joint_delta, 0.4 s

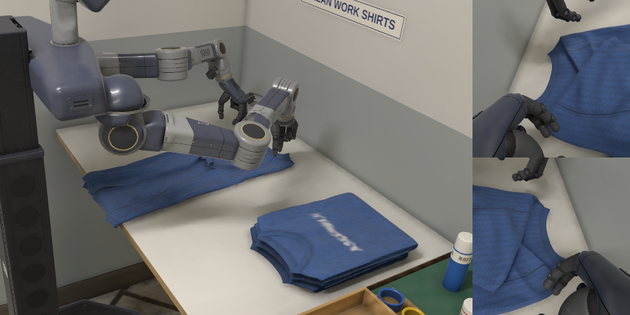R joints 19 81 -76 54 79 -69 -13, 640 -80 886, -12 -14 -98, 69 70 -18, 31, tips 15 23 124, 24 69 125, 6 70 125, -10 40 66, -22 39 60. L joints -25 94 101 58 -75 -77 -81, 629 184 884, -14 15 -98, -70 68 21, 32, tips 15 -23 124, 24 -70 126, 6 -70 125, -10 -40 66, -21 -39 60. Torso joints 510. Base. Camera -349 -1306 1692, 50 73 -47, 84 -53 7

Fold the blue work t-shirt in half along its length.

R592489510646480521575501t500500499i500500500m500499500r500500499l500500500 L470545510627543484423499t500500500i500500500m500500500r500500500l499500500 T501 B500500500
